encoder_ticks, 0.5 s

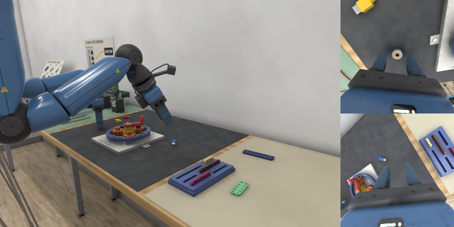R joints 14 -8 126 0 -87 -163, 464 -314 139, 50 -13 -86, -48 -87 -15, 42. L joints -10 16 82 0 -99 157, 526 139 26, 0 0 -100, -54 -84 0, 52. Torso joints 717. Base. Camera -119 -811 360, 75 61 -26, 63 -78 -4
2211,1952,3486,2048,1059,191,42,1937,2227,2987,2047,927,3833,52,717,0,0,2048

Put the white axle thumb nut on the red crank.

2211,1952,3485,2048,1059,191,42,1937,2227,2971,2047,945,3833,37,717,0,0,2048
